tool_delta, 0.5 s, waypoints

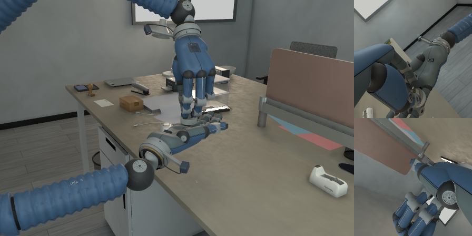R 75 274 902, 28 -83 47, 44 55 71, 45, tips 92 165 119, 46 229 155, 8 245 162, -31 232 155. L 41 338 933, 0 100 0, -32 0 95, 16, tips 27 -53 198, 42 -94 200, 11 -96 200, -18 -65 107. Camera 625, 1 37 93, 100 -2 0

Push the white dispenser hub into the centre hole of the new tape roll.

R501499500500500500501t500500500i500500500m500501499r500500501 L500500500500500500484t500495499i499504499m500503499r500500491
